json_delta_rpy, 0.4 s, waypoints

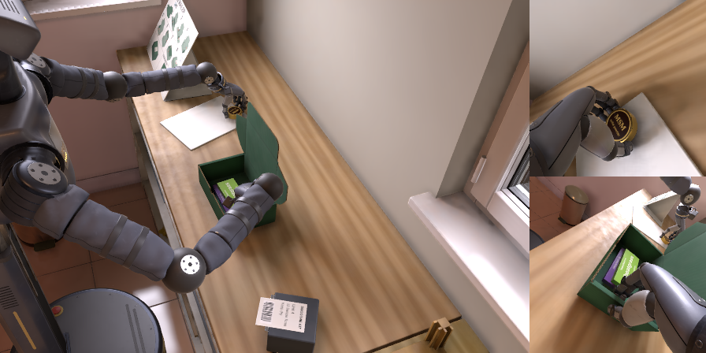R 549 -117 884, 0 -1 -100, -9 100 -1, 7, tips 15 34 124, 21 56 126, 4 56 125, -12 54 122, -28 53 109. L 703 415 843, 0 0 -100, -96 -29 0, 54, tips 15 -12 125, 21 -80 125, 4 -82 125, -13 -77 121, -27 -79 109. Base. Camera 209 -1020 1945, 29 67 -69, 93 -37 4

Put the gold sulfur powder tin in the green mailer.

{"right": {"position": {"x": 0.1, "y": -0.1, "z": 0.2}, "rotation": {"roll": 0.0, "pitch": 0.0, "yaw": -0.1}, "grip": 0.00, "thumb": {"thumb_x": 0.0, "thumb_y": 7.5, "thumb_z": -2.0}, "index": {"index_x": -0.3, "index_y": -3.1, "index_z": -1.0}, "middle": {"middle_x": 0.0, "middle_y": -0.2, "middle_z": -0.1}, "ring": {"ring_x": 0.1, "ring_y": -0.9, "ring_z": -0.3}, "little": {"little_x": -0.4, "little_y": -0.3, "little_z": -0.1}}, "left": {"position": {"x": 0.3, "y": -1.0, "z": 19.5}, "rotation": {"roll": 0.0, "pitch": 0.1, "yaw": -0.3}, "grip": 0.39, "thumb": {"thumb_x": 1.0, "thumb_y": -12.6, "thumb_z": -1.0}, "index": {"index_x": 0.1, "index_y": 12.1, "index_z": -1.1}, "middle": {"middle_x": 0.0, "middle_y": 3.9, "middle_z": 0.0}, "ring": {"ring_x": 0.0, "ring_y": 3.0, "ring_z": 0.0}, "little": {"little_x": 0.0, "little_y": 3.0, "little_z": 0.0}}}
